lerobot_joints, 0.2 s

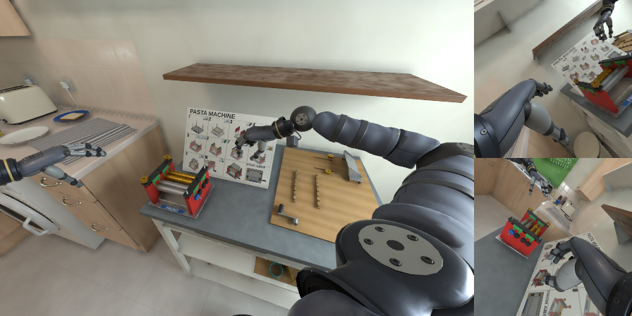R joints 66 91 -62 115 112 -42 -26, 487 -330 189, 23 19 -95, 71 63 30, 30, tips 15 25 124, 24 69 126, 6 69 125, -10 40 66, -21 39 59. L joints 66 26 -34 52 107 -71 -63, 702 140 194, 19 -54 -82, -27 78 -57, 96, tips 15 12 123, 21 -106 124, 4 -106 125, -13 -107 122, -28 -104 102. Torso joints 681. Base. Head -33 39. Camera 122 -48 544, 65 -43 -63, -55 -84 0
{"right_j1.pos": 65.6, "right_j2.pos": 90.6, "right_j3.pos": -61.8, "right_j4.pos": 115.2, "right_j5.pos": 111.9, "right_j6.pos": -41.6, "right_j7.pos": -25.6, "right_grip.pos": 31, "right_thumb_x.pos": 15.0, "right_thumb_y.pos": 24.5, "right_thumb_z.pos": 124.2, "right_index_x.pos": 24.0, "right_index_y.pos": 69.5, "right_index_z.pos": 125.7, "right_middle_x.pos": 6.2, "right_middle_y.pos": 69.2, "right_middle_z.pos": 125.0, "right_ring_x.pos": -9.8, "right_ring_y.pos": 39.9, "right_ring_z.pos": 66.1, "right_little_x.pos": -21.5, "right_little_y.pos": 39.3, "right_little_z.pos": 59.5, "left_j1.pos": 66.2, "left_j2.pos": 25.9, "left_j3.pos": -34.0, "left_j4.pos": 52.4, "left_j5.pos": 106.6, "left_j6.pos": -71.4, "left_j7.pos": -63.4, "left_grip.pos": 100, "left_thumb_x.pos": 15.1, "left_thumb_y.pos": 12.0, "left_thumb_z.pos": 123.1, "left_index_x.pos": 21.1, "left_index_y.pos": -105.7, "left_index_z.pos": 124.2, "left_middle_x.pos": 4.0, "left_middle_y.pos": -106.2, "left_middle_z.pos": 125.3, "left_ring_x.pos": -12.5, "left_ring_y.pos": -106.9, "left_ring_z.pos": 121.5, "left_little_x.pos": -28.1, "left_little_y.pos": -104.4, "left_little_z.pos": 102.2, "t1.pos": 681.4, "forward.pos": 0.0, "left.pos": 0.0, "turn_left.pos": 0.0, "pan.pos": -33.4, "tilt.pos": 38.8}

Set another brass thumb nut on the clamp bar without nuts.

{"right_j1.pos": 63.8, "right_j2.pos": 100.5, "right_j3.pos": -64.3, "right_j4.pos": 114.8, "right_j5.pos": 120.1, "right_j6.pos": -36.2, "right_j7.pos": -33.4, "right_grip.pos": 31, "right_thumb_x.pos": 15.2, "right_thumb_y.pos": 24.6, "right_thumb_z.pos": 124.2, "right_index_x.pos": 24.0, "right_index_y.pos": 69.9, "right_index_z.pos": 125.7, "right_middle_x.pos": 6.2, "right_middle_y.pos": 68.8, "right_middle_z.pos": 125.0, "right_ring_x.pos": -9.8, "right_ring_y.pos": 39.9, "right_ring_z.pos": 66.2, "right_little_x.pos": -21.0, "right_little_y.pos": 39.3, "right_little_z.pos": 58.9, "left_j1.pos": 66.2, "left_j2.pos": 25.9, "left_j3.pos": -34.0, "left_j4.pos": 52.4, "left_j5.pos": 106.6, "left_j6.pos": -71.4, "left_j7.pos": -63.4, "left_grip.pos": 100, "left_thumb_x.pos": 15.1, "left_thumb_y.pos": 12.0, "left_thumb_z.pos": 123.1, "left_index_x.pos": 21.1, "left_index_y.pos": -105.7, "left_index_z.pos": 124.2, "left_middle_x.pos": 4.0, "left_middle_y.pos": -106.2, "left_middle_z.pos": 125.3, "left_ring_x.pos": -12.5, "left_ring_y.pos": -106.9, "left_ring_z.pos": 121.5, "left_little_x.pos": -28.1, "left_little_y.pos": -104.4, "left_little_z.pos": 102.2, "t1.pos": 681.4, "forward.pos": -0.1, "left.pos": -0.1, "turn_left.pos": 0.0, "pan.pos": -33.2, "tilt.pos": 38.8}
